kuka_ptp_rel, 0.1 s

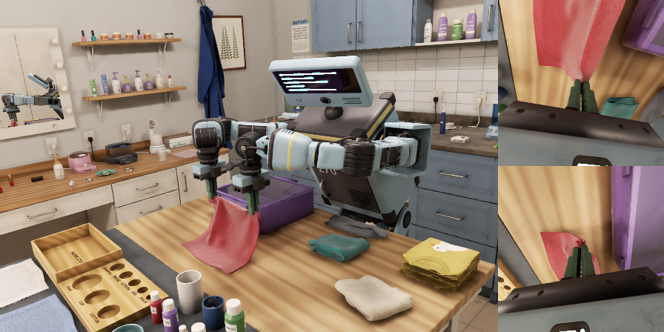R joints 131 33 -92 84 -81 96 -39, 573 -191 153, -1 -1 -100, -100 -1 1, 4. L joints 128 11 -87 71 96 -97 -30, 575 31 155, 1 0 -100, -100 2 -1, 4. Torso joints 363. Base. Camera 1298 904 619, -61 -74 -27, -76 65 -7

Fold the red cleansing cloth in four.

R: PTP_REL {A1 0.07, A2 0.06, A3 0.05, A4 0.10, A5 0.05, A6 0.09, A7 0.06}
R: GRIP(2.1)
L: PTP_REL {A1 0.05, A2 0.04, A3 0.05, A4 0.06, A5 0.03, A6 -0.06, A7 0.04}
L: GRIP(1.8)
